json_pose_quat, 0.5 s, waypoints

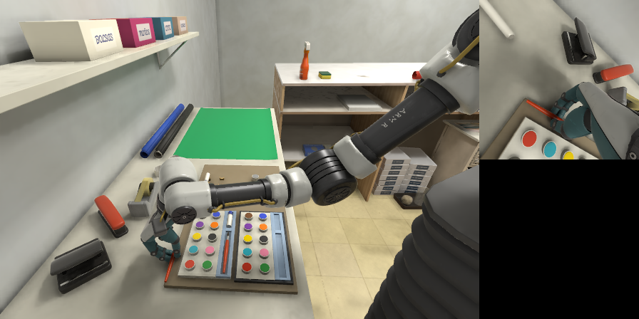R 517 -419 873, -25 14 -96, 84 -46 -29, 6, tips 15 35 125, 24 56 125, 7 57 125, -9 40 61, -21 40 55. Base. Camera 525 -3 1374, -36 -77 -52, -90 43 -1
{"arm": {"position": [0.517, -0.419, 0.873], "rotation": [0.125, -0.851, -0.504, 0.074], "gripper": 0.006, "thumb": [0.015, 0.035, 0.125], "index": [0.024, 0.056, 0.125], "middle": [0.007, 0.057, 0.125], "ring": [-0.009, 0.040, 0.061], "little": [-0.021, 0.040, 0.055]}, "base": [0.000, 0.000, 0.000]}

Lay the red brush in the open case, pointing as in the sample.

{"arm": {"position": [0.455, -0.392, 0.916], "gripper": 0.000, "thumb": [0.015, 0.042, 0.123], "index": [0.024, 0.054, 0.125], "middle": [0.007, 0.055, 0.125], "ring": [-0.010, 0.041, 0.059], "little": [-0.021, 0.041, 0.054]}, "base": [-0.001, 0.000, 0.001]}
